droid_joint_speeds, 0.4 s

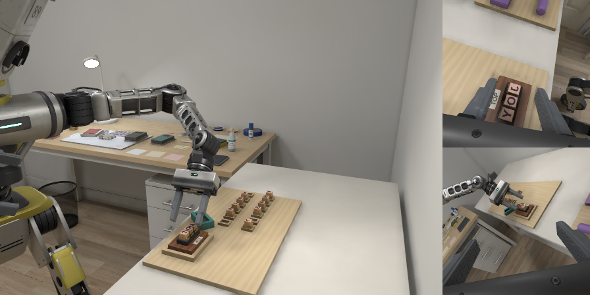R joints 33 31 -1 132 -89 88 14, 371 -101 277, 27 87 -42, 80 -44 -40, 110. L joints 95 70 -111 102 -51 44 -62, 462 231 91, 23 -67 -71, -94 -33 0, 56. Torso joints 344. Base. Camera 990 -317 508, -58 76 -30, 80 61 -1

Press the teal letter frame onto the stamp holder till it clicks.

[0.00, 0.00, 0.00, 0.00, 0.00, 0.00, 0.00, 0.00, 0.20, 0.80, -0.18, 0.69, -1.32, -0.42, 1.69, 0.49, 0.000, 0.000, 0.000, 0.000]
